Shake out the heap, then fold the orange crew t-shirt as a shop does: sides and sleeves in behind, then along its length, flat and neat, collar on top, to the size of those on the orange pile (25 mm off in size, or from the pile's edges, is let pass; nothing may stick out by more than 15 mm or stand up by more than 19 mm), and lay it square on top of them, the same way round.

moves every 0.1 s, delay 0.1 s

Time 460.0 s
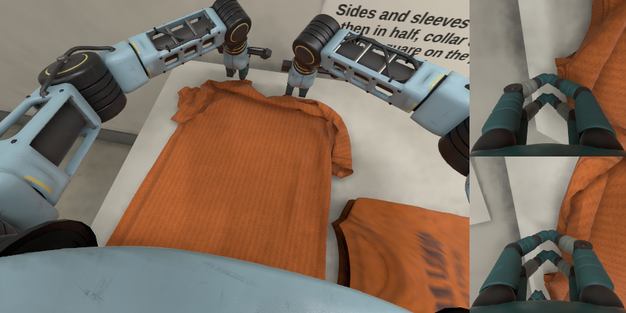C561 R547610371511589544480546413000t518496630i519506631m481505630r481495630e588556286 L506610388511589544478545414000t519505630i519495631m481495632r481505631e442561314 E512560

hold
R500503498 L500503496
R500506497 L500506493
R501511496 L500512491
R501515496 L500516490
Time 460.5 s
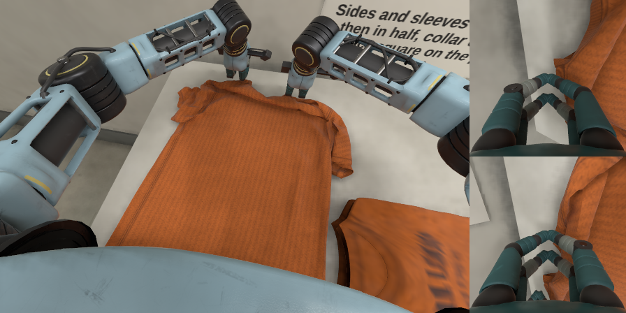C561 R547611371511589544480545413000t518496630i519506631m481505630r481495630e588556286 L506611388511589544478545414000t519505630i519495631m481495632r481505631e441561313 E512560

R501519497 L500519491
R500520498 L500519493
R500517498 L500517496i500531479m500532478
R500513498500499501500 L500513498
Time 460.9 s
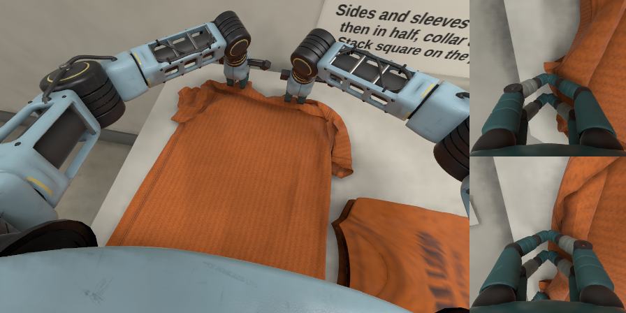C561 R547617370511589544480545413000t518496630i519506631m481505630r481495630e588559285 L506617385511589544478545414000t519505630i519495631m481495632r481505631e440564313 E512560

R500508498 L500508499
hold
R500501499
hold
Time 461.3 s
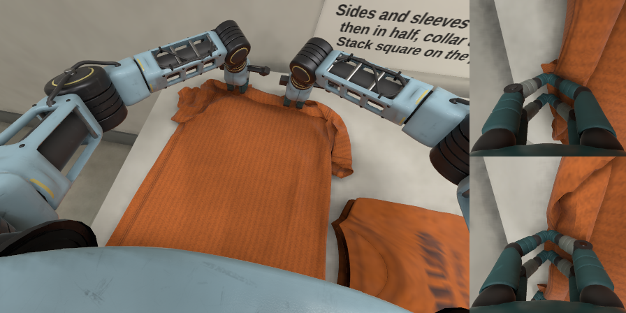C561 R547620370510589544480545413000t518496630i519506631m481505630r481495630e588560285 L506620385511589544478545414000t519505630i519495631m481495632r481505631e440566312 E512560

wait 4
R500500500 L500501499
R500501500
L500502500
hold
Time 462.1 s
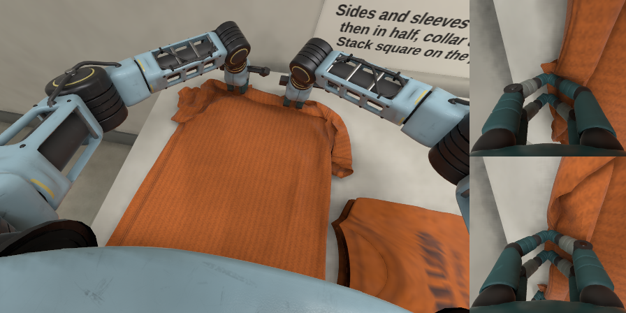C561 R547621370510589544480545413000t518496630i519506631m481505630r481495630e588561285 L506621385511589544478545414000t519505630i519495631m481495632r481505631e441566312 E512560

L500502500
R501500500 L500501501
R502501502 L500502502
R503500504 L500501503
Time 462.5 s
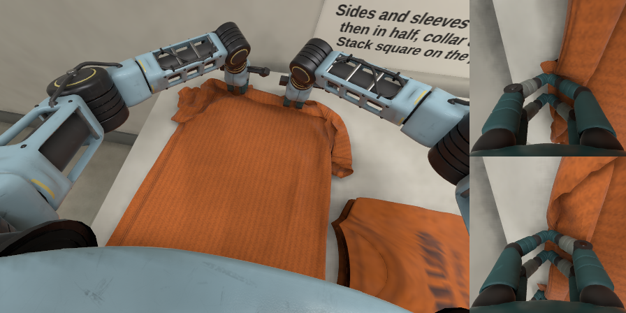C561 R547621370510589544480545413000t518496630i519506631m481505630r481495630e588561285 L506621386511589544478545414000t519505630i519495631m481495632r481505631e441566312 E512560

R503499505 L500501504
R504499507 L501500505
R505499508 L501500506
R506499510 L501499507
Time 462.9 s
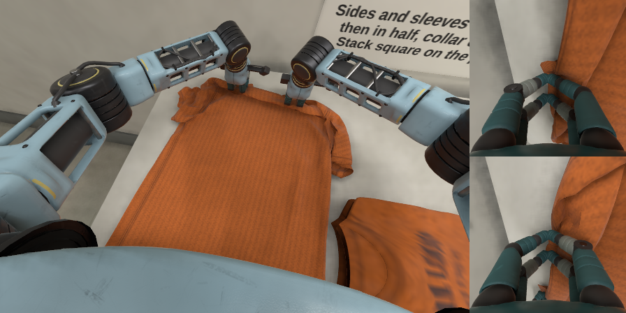C561 R548621373510589544480545413000t518496630i519506631m481505630r481495630e587561286 L506621387511589544478545414000t519505630i519495631m481495632r481505631e442566313 E512560

R507499511 L500499507
R507499512 L500498507
R507500512 L500498507
R507500512 L501498508
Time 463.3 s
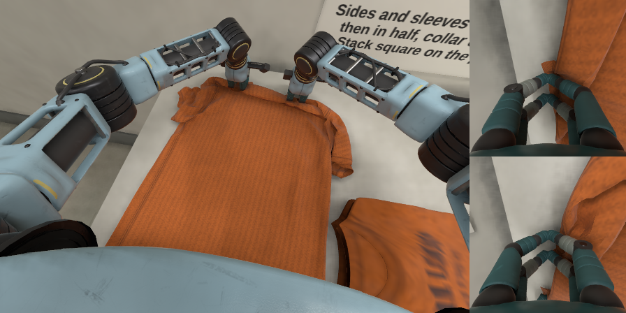C561 R551621377510589544480545413000t518496630i519506631m481505630r481495630e584561287 L506621390511589544478545413000t519505630i519495631m481495632r481505631e445566313 E512560

R507501512 L501499508
R508501512 L501500509
R507501511 L501501509
R507501510 L501501508
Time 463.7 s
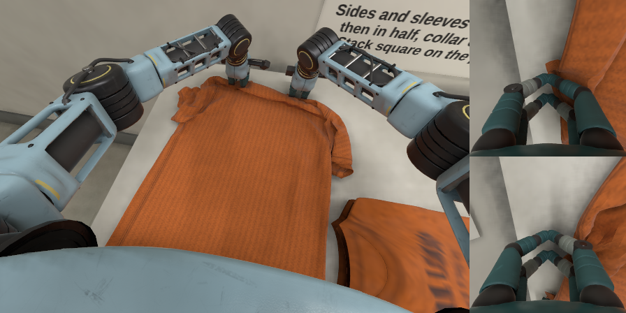C561 R553621381509589544480545413000t518496630i519506631m481505630r481495630e581561288 L507621393511589544478545413000t519505630i519495631m481495632r481505631e448565313 E512560

R505501509 L501501507
R504501507 L500501505
R503501506 L500501504
L500501502
